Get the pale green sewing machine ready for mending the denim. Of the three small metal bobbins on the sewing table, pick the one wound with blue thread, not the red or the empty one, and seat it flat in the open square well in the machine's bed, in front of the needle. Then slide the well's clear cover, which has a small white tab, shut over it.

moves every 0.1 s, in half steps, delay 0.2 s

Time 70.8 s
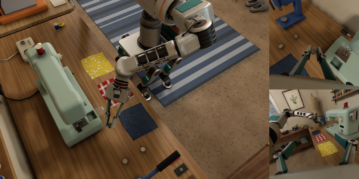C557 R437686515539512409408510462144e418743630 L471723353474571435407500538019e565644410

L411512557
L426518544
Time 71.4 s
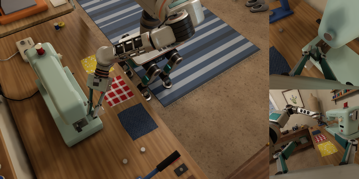C557 R437686516539512409408510462144e418743630 L452725365474571435407500538019e545640412

hold
hold
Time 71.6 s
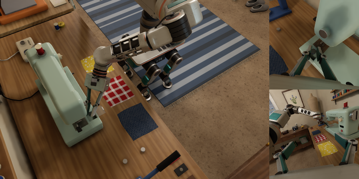C557 R437686516539512409408510462144e418743630 L451726366474571435407500538019e543641413

hold
L500510500
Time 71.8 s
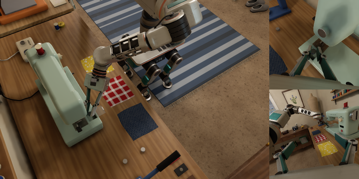C557 R437686516539512409408510462144e418743630 L451726366473571435407500538019e543641413

L502520500
L502530502
L500532502
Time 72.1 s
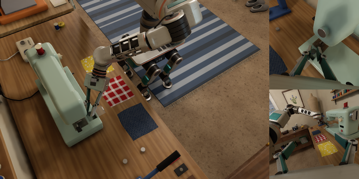C557 R437686516539512409408510462144e418743630 L451727366473571435407500538019e543641412

L500530502
L500524500
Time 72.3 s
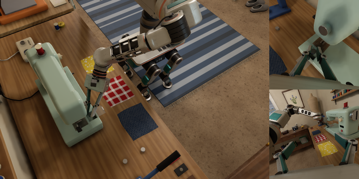C557 R437686515539512409408510462144e418743630 L451729366473571435407500538019e542642412

L500518500
L500514500
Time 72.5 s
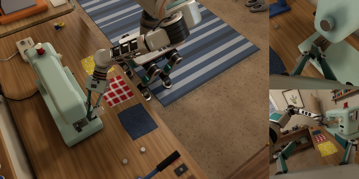C557 R437686515539512409408510462144e418743630 L451732366473571435407500538019e541643412

L500508500
hold
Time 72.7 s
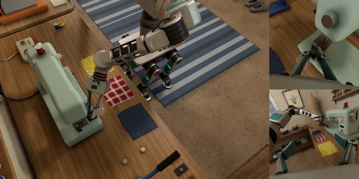C557 R437686515539512409408510462144e418743630 L451733366473571435407500538019e541644412

hold
L500502500500498500510
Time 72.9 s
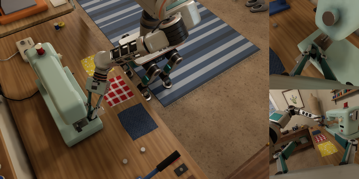C557 R437686516539512409408510462144e418743630 L451734366473571435407500538019e541644412

L500502500500500500504
hold
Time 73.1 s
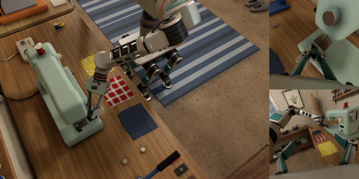C557 R437686516539512409408510462144e418743630 L451734366474571435407500538021e541644412

hold
hold
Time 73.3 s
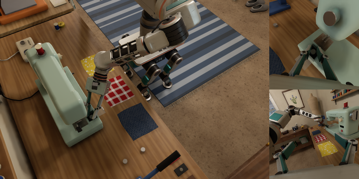C557 R437686516539512409408510462144e418743630 L451734366474571435407500538025e541644412

hold
L500498500
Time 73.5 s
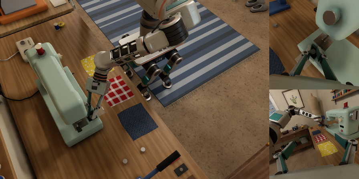C557 R437686516539512409408510462144e418743630 L451734366474571435407500538023e541644412

L500488500
L500474502
L507454507
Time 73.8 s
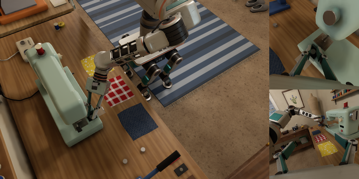C557 R437686515539512409408510462144e418743630 L451734366474571435407500538023e541644412

L519442512
L540452523
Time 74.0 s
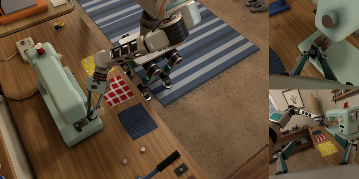C557 R437686515539512409408510462144e418743630 L451731366473571435407500538024e542643412

L559468535
L573486544
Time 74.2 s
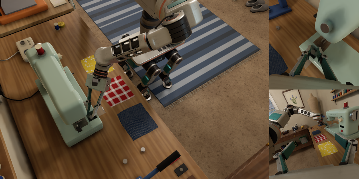C557 R437686516539512409408510462144e418743630 L453726368473571435408500538024e546640413

L576494548
L575508546
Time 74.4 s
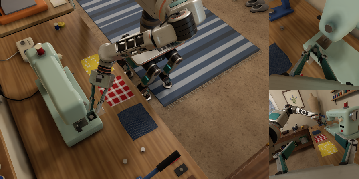C557 R437686516539511409408510462144e418743630 L459724371473571435408500538024e551638413

L567520541
L546532528
